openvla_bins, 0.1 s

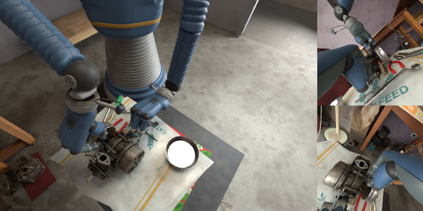R -240 143 615, 11 36 92, -65 73 -21, 0, tips 26 57 198, 30 89 200, 11 70 106, -18 66 94. L -117 135 720, -37 90 22, 47 -2 88, 0, tips 37 -70 129, 31 -81 199, 10 -70 119, -18 -65 106. Camera 722, 1 -57 -82

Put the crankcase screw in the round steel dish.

128 128 128 115 120 133 0 128 128 128 128 128 128 128 128 128 128 128 128 128 128 128 128 128 128 0 128 128 128 128 128 128 128 128 128 128 128 128
